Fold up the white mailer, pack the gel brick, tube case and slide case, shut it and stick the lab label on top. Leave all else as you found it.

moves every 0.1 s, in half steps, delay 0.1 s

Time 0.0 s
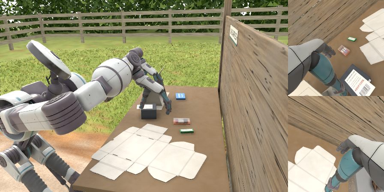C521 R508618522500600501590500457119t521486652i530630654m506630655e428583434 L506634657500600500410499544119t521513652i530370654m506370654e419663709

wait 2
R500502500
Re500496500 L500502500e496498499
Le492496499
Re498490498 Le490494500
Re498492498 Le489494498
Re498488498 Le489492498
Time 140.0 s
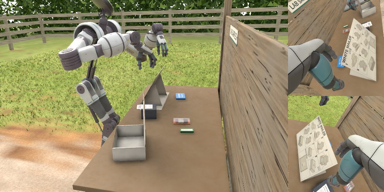C521 R501603685500600500584500554080t521508653i530608654m506608654e386571607 L537602799500600501461500592080t521492653i530392654m506392654e491623896

B504529497
B504527497
B504526496
B504525497
B503524497
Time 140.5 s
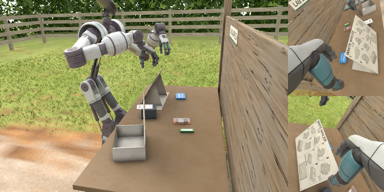C521 R506603695500600500585500553080t521508653i530608654m506608654e390571620 L543602809500600501462500592080t521492653i530392654m506392654e499623908

B503522498
B503521498
B503520498
B502518497
B502517498
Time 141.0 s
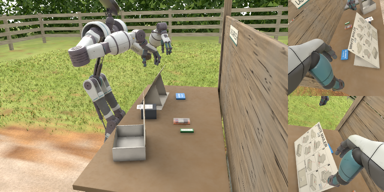C521 R510603705500600500585500552080t521508653i530608654m506608654e394571630 L549602818500600501463500593080t521492653i530392654m506392654e505623917

B502515498
B502514499
B502513498
B502511499
B502510499
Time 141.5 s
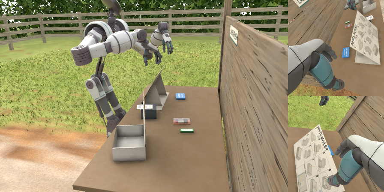C521 R513603711500600500586500551080t521508653i530608654m506608654e396571637 L552602824500600501463500593080t521492653i530392654m506392654e509623923

B501508499
B501507499
B500505499
hold
B500502500
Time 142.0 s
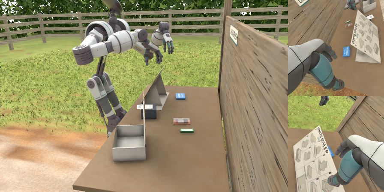C521 R514603714500600500586500551080t521508653i530608654m506608654e398571641 L554602827500600501463500593080t521492653i530392654m506392654e511623927

hold
hold
hold
hold
hold
L506518477500504500500t501502500i500498500m500498500
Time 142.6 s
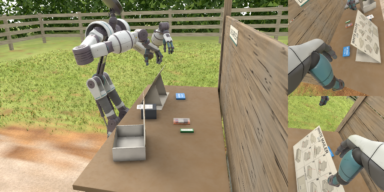C521 R514603714500600500586500551080t521508653i530608654m506608654e398571641 L554602827500600501463500593080t521492653i530392654m506392654e511623927

L514540451500508502500t501505500i500494500m500494500
L522562425500512502500t500509500i500491500m500491500
L528572412500514502500t500511500i500490500m500489500
L528580402498516502500t500511500i500490500m500489500e516544424
L528582400498518502500t500510499i500491500m500489500e513544421
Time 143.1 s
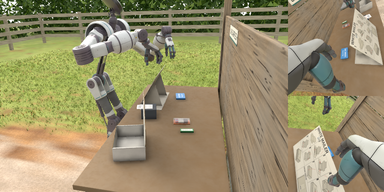C521 R514603714500600500586500551080t521508653i530608654m506608654e398571641 L557611817499600501469499595095t521499653i530384654m506385654e514628918

L528582400498518500500t500510499i500491499m500490500e511540419
L530580400498516500500t500510497i500490497m500490498
L527584398498516500500t500512495i500490495m500489496
L529584398498516500500t500511494i500486493m500489494
L530584400498518500500t500512493i500488492m500489492
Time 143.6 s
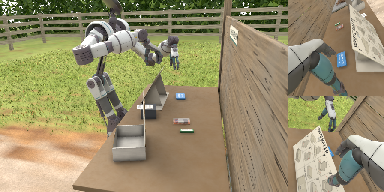C521 R514603714500600500586500551080t521508653i530608654m506608654e398571641 L564633789496600501485499599119t521519649i530368653m506365652e518637898

L530582400498518500500t503511493i500487491m500489492
L528584400498516500500t500510493i500489490m500489491
L529582398498516500500t499508493i500490491m500492493
L530584400498516500500
L528582402498516500500
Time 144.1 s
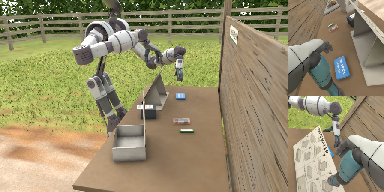C521 R514603714500600500586500551080t521508653i530608654m506608654e398571641 L571654764494600501500499600119t522536639i530350640m506348640e521641876

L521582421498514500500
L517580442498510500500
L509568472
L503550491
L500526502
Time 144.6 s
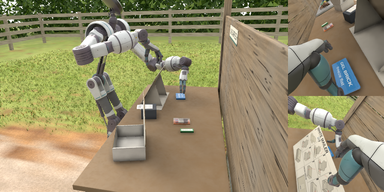C521 R514603714500600500586500551080t521508653i530608654m506608654e398571641 L576673746492600501511499599119t521538637i530347637m506347638e522641859

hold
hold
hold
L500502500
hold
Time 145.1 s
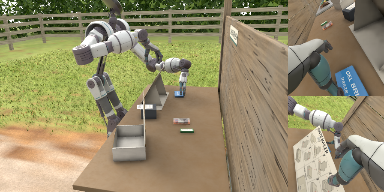C521 R514603714500600500586500551080t521508653i530608654m506608654e398571641 L576677746493600501510500599119t521538637i530347637m506347638e521642860

L499500508
L495500531
L493500552
L489500565500502500500
L488500563
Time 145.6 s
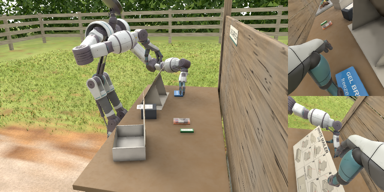C521 R514603714500600500586500551080t521508653i530608654m506608654e398571641 L575677751493600501510500599119t521538637i530347637m506347638e520643865

L490500550
L494500534
L499500516
hold
hold
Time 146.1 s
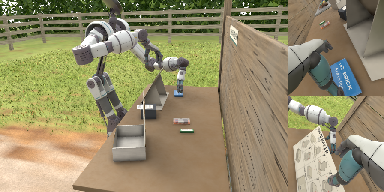C521 R514603714500600500586500551080t521508653i530608654m506608654e398571641 L574676762493600501511500599119t521538637i530347637m506347638e517645875

hold
hold
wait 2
L500498500
hold
L500498500
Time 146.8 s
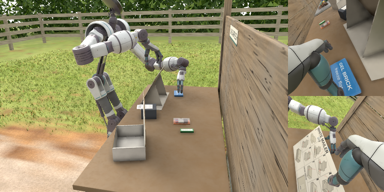C521 R514603714500600500586500551080t521508653i530608654m506608654e398571641 L573677762493600501511500599119t521538637i530347637m506347638e517645875

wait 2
L496510513t500497503i500503503m500502503
L494524525t500494504i500505504m500504504
L494536527i500506504m500505504
L498538514i500506504m500506504
L501532504i500504504m500505504
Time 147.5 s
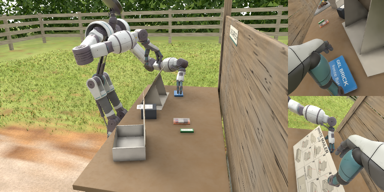C521 R514603714500600500586500551080t521508653i530608654m506608654e398571641 L573680766493600501511500599119t521533640i530352641m506350642e515646878

L500526500i500503503m500505504
L500514500i500505504m500505504
Lt500499501i500506504m500505504
Lt501497502i500506504m500505504
Lt500496503i500506504m500505504
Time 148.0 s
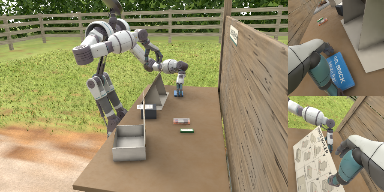C521 R514603714500600500586500551080t521508653i530608654m506608654e398571641 L573686766493600501511500599119t521531642i530359647m506359648e514647878

Lt500495503i500506503m500506503
Lt500495503i500507504m500507503
Lt500495503i500506503m500506503
Lt500496503i500506503m500505502
Lt500495503i500502501m500505501
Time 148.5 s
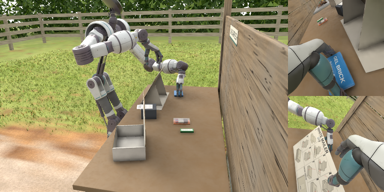C521 R514603714500600500586500551080t521508653i530608654m506608654e398571641 L573686766493600501511500599119t521524646i530368653m506368654e514647878

Lt500493503m500505500
Lm500505500
Lt500496501i500502501m500501500
Lt500493502i500505502m500503501
Lt500489503i500509503m500505501
Lt500488503m500506501
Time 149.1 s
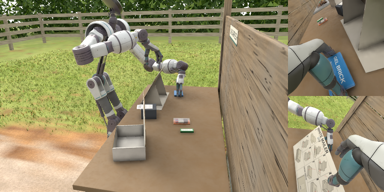C521 R514603714500600500586500551080t521508653i530608654m506608654e398571641 L573685766493600501511500599119t521518650i530370654m506372654e514647878

L500498500
L500492500
L500474500i500509503e502500498
L500446500
L496420511500496500500t498490502
L490402536500492498500
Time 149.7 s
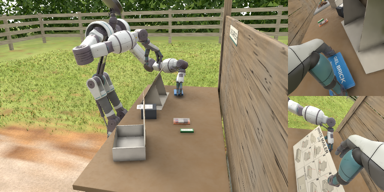C521 R514603714500600500586500551080t521508653i530608654m506608654e398572641 L573681766493600501511500599119t522517650i530370654m506371655e515647878

L482394560500486498500
L475394577500482498500
L472394586500480498500
L472394588500482500500
L472392586500482500500
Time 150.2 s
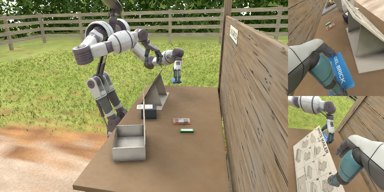C521 R514603714500600500586500551080t521508653i530608654m506608654e398571641 L568655781496600500499500600119t521517650i530370654m506371655e514642893

L472394586502482500500
L470396588502480500500e493468568
L472394588502480498500
L472394586500480498500
L472392586502482500500
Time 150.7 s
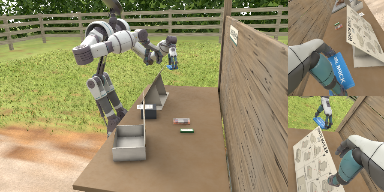C521 R514603714500600500586500551080t521508653i530608654m506608654e398571641 L561629803498600499482500598119t521517650i530370654m506371655e513634912

L474398584502482500500
L477408577502484500500
L480426562500486500500e497466541
L485444545500490500500
L492466526500494502500
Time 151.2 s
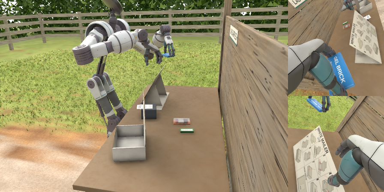C521 R514603714500600500586500551080t521508653i530608654m506608654e398571641 L555606822501600500468501595119t521517650i530370654m506371655e512623927

L498484511
L500496502
Lt499491502i499510503
hold
hold
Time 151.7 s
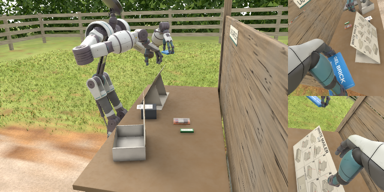C521 R514603714500600500586500551080t521508653i530608654m506608654e398571641 L554602826500600500465500594119t521517650i530371654m506371655e512621929

B500499500
B500498500
B500496501
B500495501
B499493501
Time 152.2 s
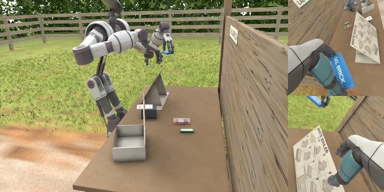C521 R514603713500600500586500551080t521508653i530608654m506608654e398571641 L553602825500600500465500594119t521518650i530371654m506372655e512621928

B499492501
B499490501
B500488501
B499486502
B499485502
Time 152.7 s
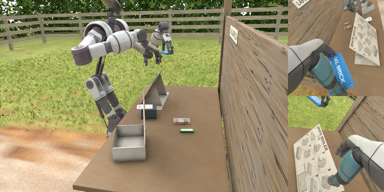C521 R512603709500600500586500552080t521508653i530608654m506608654e397571637 L551601821500600500465500594119t521518650i530371654m506372655e510621924

B499484502
B499483502
B499481503
B499479503
B499478503
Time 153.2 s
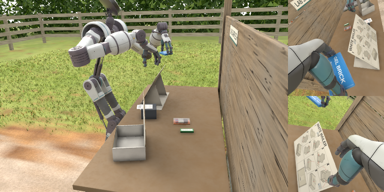C521 R510603702500600500585500552080t521508653i530608654m506608654e395571629 L548601815500600500464500593119t521518650i530371654m506372655e505621917

B499476503
B499475503
B498474503
B498473504
Lt498492502m501506501 B498471504
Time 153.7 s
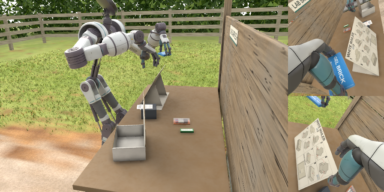C521 R507603691500600500585500553080t521508653i530608654m506608654e392571618 L543602804500600500463500593119t521518650i530371654m506372655e500621907

B499470504
B498469504
B498468504
B498466505
B498465505
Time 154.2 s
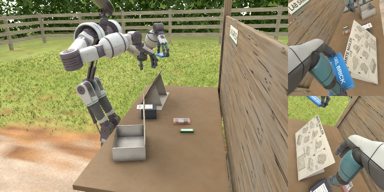C521 R502603679500600500584500554080t521508653i530608654m506608654e389571603 L537602792500600500462500592119t520518650i530372654m506372655e493621894

B498464505
Lt501491502 B498464504
B498463505
B498462505
B498461505
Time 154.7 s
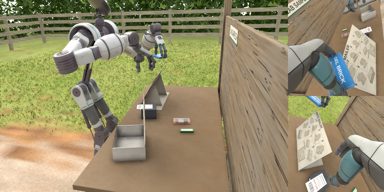C521 R498603663500600500583500556080t521508653i530608654m506608654e386571586 L531602777500600500460500592119t522518650i530371654m506372655e484621879

B498460505
B498459506
B498459506
B498458505
B497458505
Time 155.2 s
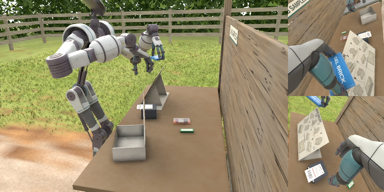C521 R493603646500600500582500557080t521508653i530608654m506608654e383571567 L524601761500600500459500591119t522518650i530371654m506372655e476621862

B497457506
B497457506
Lt497491502i500510503 B498456506
B498456506
B498456506
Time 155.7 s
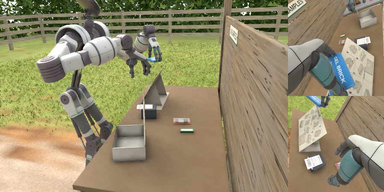C521 R488603628500600500581500559080t521508653i530608654m506608654e379571547 L516601743500600500457500590119t521518650i530371654m506372655e466621843

B498456506
B497455506
B497455506
Lt500491502m499506501 B497455506
B498455505
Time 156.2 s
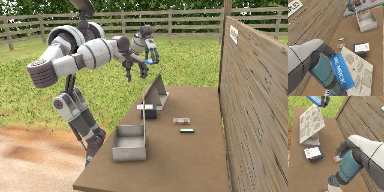C521 R483603609500600500579500561080t521508653i530608654m506608654e376571525 L509601724500600500455500589119t520518650i530371654m506372655e457621824

B498455506
B498455506
B497456506
B497456505
B498456506
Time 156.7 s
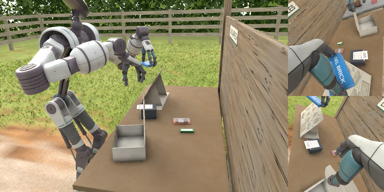C521 R479603589500600500578500562080t521508653i530608654m506608654e374571504 L503602705500600500453500588119t521518650i530371654m506372655e449621804

B498456506
B498457506
B497457505
B498458506
B498458506
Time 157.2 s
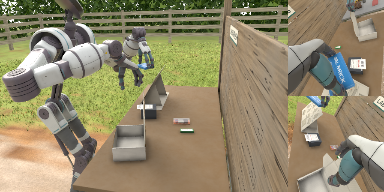C521 R475603570500600500577500564080t521508653i530608654m506608654e372571483 L497602687500600500451500587119t521518650i530371654m506372655e441621784

B498459506
B497460505
B498461505
B498461505
B498462505
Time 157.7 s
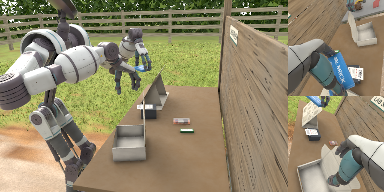C521 R472603553500600500576500565080t521508653i530608654m506608654e370571463 L491601670500600500450500586119t521518650i530371654m506372655e433621766

B498463505
B498464505
B498465505
B498466504
B498467504
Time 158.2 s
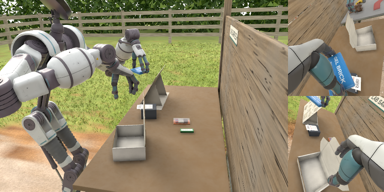C521 R470603537500600500575500567080t521508653i530608654m506608654e369571445 L487601654500600500448500586119t521518650i530371654m506372655e427621749

B498468504
B498469504
B498470504
B498471504
B499473504
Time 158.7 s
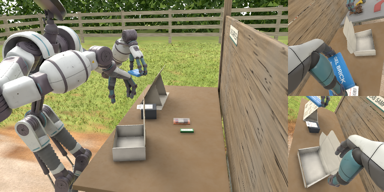C521 R467603523500600500574500568080t521508653i530608654m506608654e368571430 L483601641500600500447500585119t521518650i530371654m506372655e422621734

B499474503
B499476503
B498477503
B499479503
B499480503
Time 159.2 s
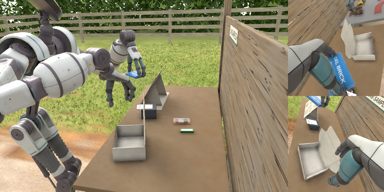C521 R466603512500600500573500569080t521508653i530608654m506608654e368571418 L480602630500600500446500584119t521518650i530371654m506372655e418621723

B499481502
B499482502
B499484502
B499486502
B499487502
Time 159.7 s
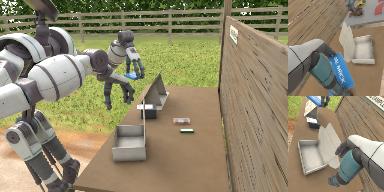C521 R465603504500600500572500569080t521508653i530608654m506608654e368571409 L478601622500600500445500584119t521518650i530371654m506372655e415621714

B499489502
B499490501
B500492501
B500494501
B500496501
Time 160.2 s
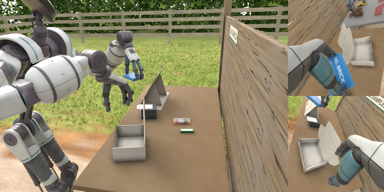C521 R465603500500600500572500569080t521508653i530608654m506608654e368571403 L477601618500600500445500583119t521518650i530371654m506372655e414621709

B500497500
hold
hold
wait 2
L496518476500506500500
L490542451500512502500
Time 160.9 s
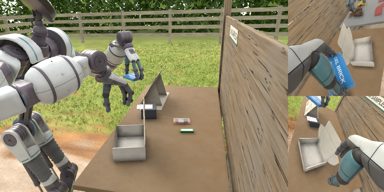C521 R465603499500600500572500570080t521508653i530608654m506608654e368571402 L477601617500600500445500583119t521518650i530371654m506372655e413621708

L485566423500520502500
L483574412498524502500
L481582402498526502500e508556440
L481586400498526502500e507558434
L481588398498526502500
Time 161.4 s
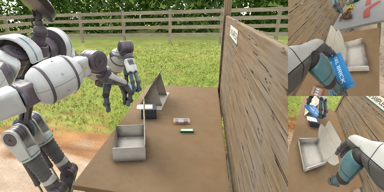C521 R465603499500600500572500570080t521508653i530608654m506608654e368571402 L474617599498600500459499591119t521518650i530371654m506372655e415630698

L481588400498526502500
L481586400498526502500
L479586400498526502500
L481586398498526502500e504544426
L481584400498526502500e502542427
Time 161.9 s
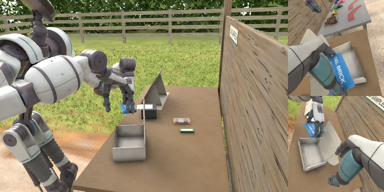C521 R465603499500600500572500570080t521508653i530608654m506608654e368571402 L468639574495600500481499598119t521518650i530371654m506372655e417642681

L483578414498524502500t500491502i499510503m501506500e501536437
L488570431498518500500
L495556460498510500500
L501542484498504500500
L502524500
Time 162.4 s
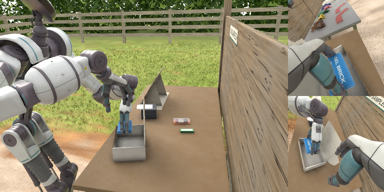C521 R465603499500600500572500570080t521508653i530608654m506608654e368572402 L465658555493600501499499600119t522518650i530371654m506372655e417650667

hold
hold
hold
hold
L506524501
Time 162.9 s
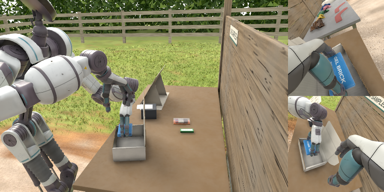C521 R465603499500600500572500570080t521508653i530608654m506608654e368572402 L465661555493600500499500600119t522518650i530371654m506372655e416651667

L510552500
L506578501
L502582500
L498574500
L500558500
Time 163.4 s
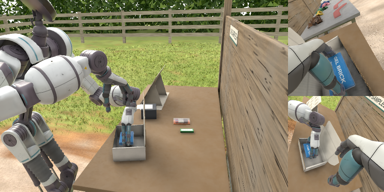C521 R465603499500600500572500570080t521508653i530608654m506608654e368572402 L466677555492600500499500600119t522518650i530371654m506372655e411653668

L500542500
L500532500
L500518500
hold
hold
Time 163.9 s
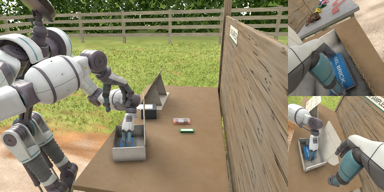C521 R465603499500600500572500570080t521508653i530608654m506608654e368571402 L467685555493600500499500600119t522518650i530371654m506372655e408655668

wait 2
Lt499496501i500505502m500503501
L498502500t499500500i500499500m500501500
Lt500501500m500499500
hold
L500500502t501499500i500499499m500498499
L500498502t501500500i500498499
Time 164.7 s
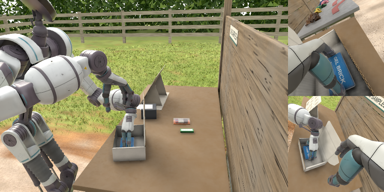C521 R465603499500600500572500570080t521508653i530608654m506608654e368572402 L466685554493600500499500600119t521520649i530370654m506371655e408655668

L500496500t500503499i500491496m500495498
L500490500t500505497i500488494m500492496
L498464498t500505496i500485490m500489494
L494432499t500503497i500486492m500492494e516492497
L490400500t499500499i500495496m500496497e528486495
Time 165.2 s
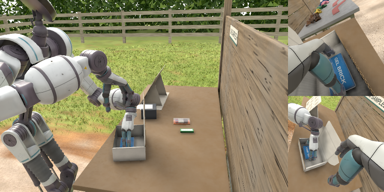C521 R465603499500600500572500570080t521508653i530608654m506608654e368572402 L466682555493600500499500600119t522526646i530362650m506362650e409654668

L487384506500498500500i500502501m500499500
L489396540502490500500t500499499m500501501
L491424581502480500500
L493460617502472500500t500499500
L495484635502468498500i500501500e423474608
